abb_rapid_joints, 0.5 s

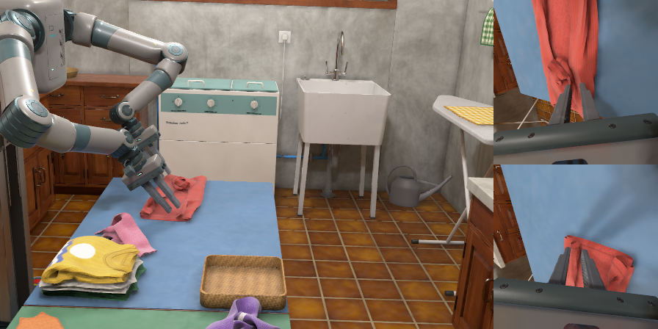R joints 42 61 -82 120 -164 53 -2, 550 -293 824, 58 14 -80, -81 18 -56, 24. L joints 77 6 -127 119 -151 86 44, 485 -4 835, 56 0 -83, -83 -3 -56, 18. Torso joints 811. Base. Camera 756 -1936 1476, 1 95 -30, 100 0 3
T_ROB_R: MoveAbsJ [41.6,60.8,-81.8,119.9,-163.8,52.7,-2.2], vmax, fine, tool0;
T_ROB_R: g_MoveTo 23.7;
T_ROB_L: MoveAbsJ [77.1,5.8,-127.5,118.6,-150.5,86.1,43.9], vmax, fine, tool0;
T_ROB_L: g_MoveTo 18.4;
Set_torso [810.6];
Set_base [0.0,0.0,0.0];

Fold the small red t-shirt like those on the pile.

T_ROB_R: MoveAbsJ [38.0,61.2,-77.9,121.3,-164.0,53.8,-3.6], vmax, fine, tool0;
T_ROB_L: MoveAbsJ [77.1,5.5,-127.3,119.8,-150.3,87.5,44.5], vmax, fine, tool0;
Set_base [0.0,0.2,0.0];
